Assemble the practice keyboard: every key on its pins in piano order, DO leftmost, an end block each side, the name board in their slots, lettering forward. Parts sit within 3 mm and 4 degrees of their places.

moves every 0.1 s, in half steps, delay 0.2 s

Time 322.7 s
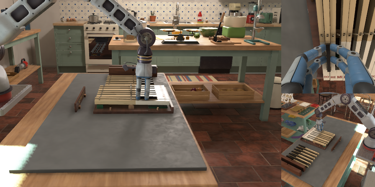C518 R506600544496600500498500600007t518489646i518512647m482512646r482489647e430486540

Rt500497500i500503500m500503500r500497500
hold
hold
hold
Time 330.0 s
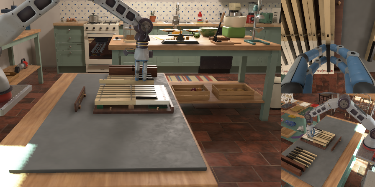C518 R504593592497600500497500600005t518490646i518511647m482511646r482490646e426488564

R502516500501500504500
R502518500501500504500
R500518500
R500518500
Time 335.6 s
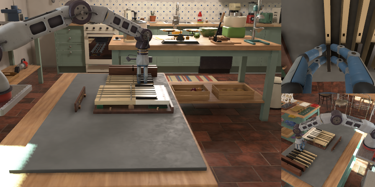C518 R507608637500600500497500600007t518489648i518513647m482513648r482489647e431516590

Rt500513495i500483493m500483493r500513493
Rt500518492i500475488m500475488r500521488
Rt500518492i500475488m500475488r500522488
R500494500
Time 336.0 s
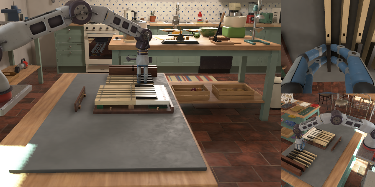C518 R507608637500600500497500600005t518491646i518512646m482512647r482490646e431516590

R500480500
R500470500
R500470500
R500478500500498500500
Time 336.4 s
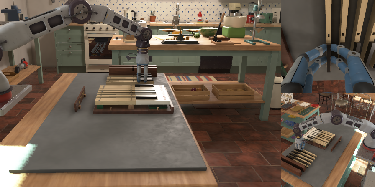C518 R507606637500600500497500600005t518492647i518512647m482512646r482491646e431515589

hold
R500496500
hold
hold
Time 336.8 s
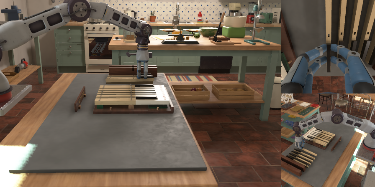C518 R507602637500600500496500600005t518492647i518512647m482512646r482491646e430513589

R500470498
R501442490
R501434462
R500454429
R501474403500500502500
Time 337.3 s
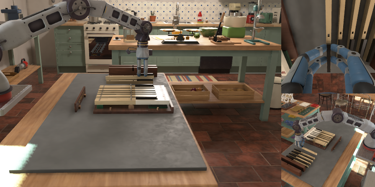C518 R507596636500600500496500600005t518492647i518512647m482512646r482491646e429510588

R501492391t500517491r500521489
R503500387
R501500387500498502500
R501502387
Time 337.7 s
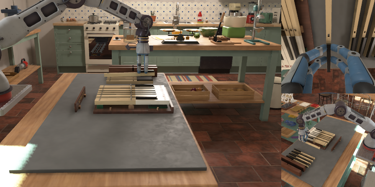C518 R507590618500600500496500600005t518492647i518512647m482512646r482491646e427497578

R500502385498500502500
R500500385498500502500
R503500387
R503500387i500474487r500520490
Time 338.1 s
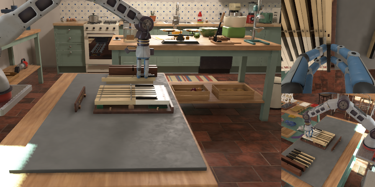C518 R506590594499600500495500600005t518492647i518512647m482512646r482491646e427489565

R501502387498500502500
R501504389
R502504395500498502500
R502504413
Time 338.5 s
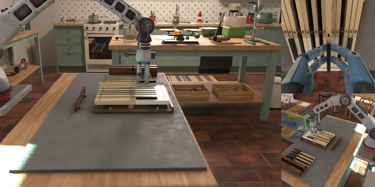C518 R506591571498600500495500600004t518492647i518512647m482512646r482491646e426484553

R499506436
R499504466
hold
R500500500
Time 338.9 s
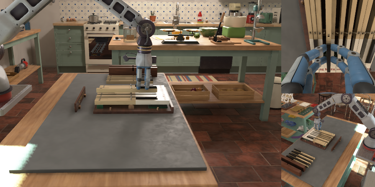C518 R506592553497600500494499600004t518492647i518512647m482512646r482491646e427483544

hold
hold
R500502498499502504500
R499506496499502508500
R500508498499502508500
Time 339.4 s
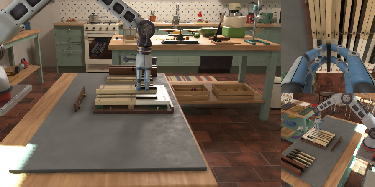C518 R506592551497600500494500600004t518492647i518512647m482512646r482491646e427483544

R500508500
R502512500499500504500
R502516500501500504500
R500520500501500504500
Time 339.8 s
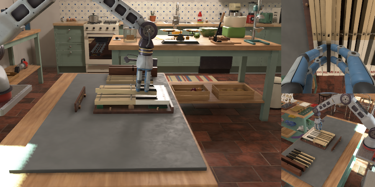C518 R506594550493600499495500600004t518492647i518512647m482512646r482491646e429486544

R500518500t500518491m500477489r500519491
R500514500500500498500
R498506500499500496500
R496502501501500494500
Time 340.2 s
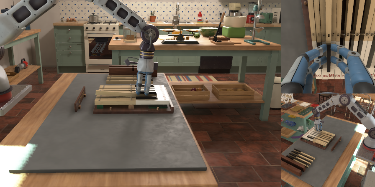C518 R506598550491600499495500600004t518492647i518512647m482512646r482491646e431488544

R498500500501500494500
hold
hold
hold
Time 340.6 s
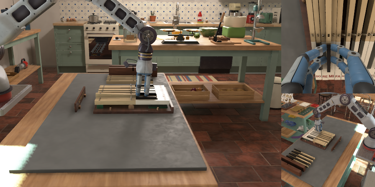C518 R506598550495600500495500600004t518492647i518512647m482512646r482491646e429486544

Rt500509495i500486494m500488495r500510496
Rt500499500i500499500m500499500r500501500
Ri500501500m500501500r500499500
hold
Rt500500499i500501499m500500499r500500499
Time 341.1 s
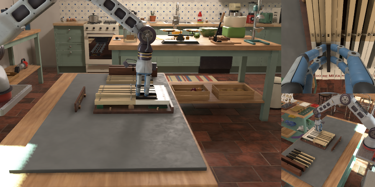C518 R506598550495600500495500600006t518490647i518513647m482512647r482490647e429486544

Rt500499500m500501500r500499500
Rt500495500i500505500m500504500r500495500
Rt500494500i500504500m500504500
Rt500496500i500502500m500502500r500497500
